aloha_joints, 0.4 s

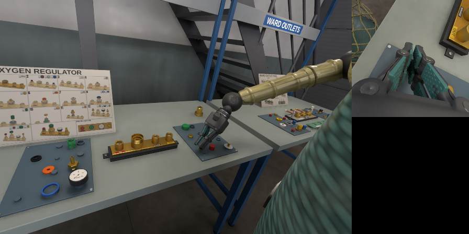R joints 125 70 31 128 -60 -36 -61, 529 -236 930, 1 62 -78, 100 0 1, 5. Torso joints 702. Camera 181 255 1334, 66 -60 -45, -61 -78 14
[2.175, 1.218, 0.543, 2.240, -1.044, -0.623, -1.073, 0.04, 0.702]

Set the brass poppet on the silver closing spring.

[2.215, 1.156, 0.580, 2.248, -0.998, -0.627, -1.013, 0.00, 0.702]
